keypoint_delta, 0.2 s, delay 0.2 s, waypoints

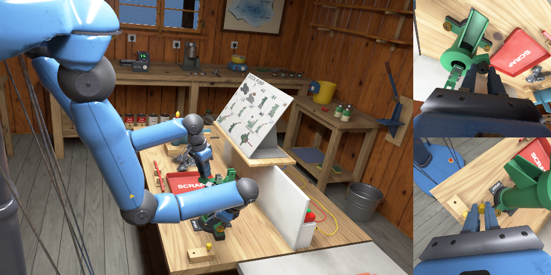R 94 704 905, -37 84 40, 23 -34 91, 16. L 59 621 1087, 28 94 21, -61 0 79, 28. Base. Camera 1623, 4 40 91, 99 -11 0

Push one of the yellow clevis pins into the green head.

R553494491467421588474431550 L499503501518499477484499521 B500500500
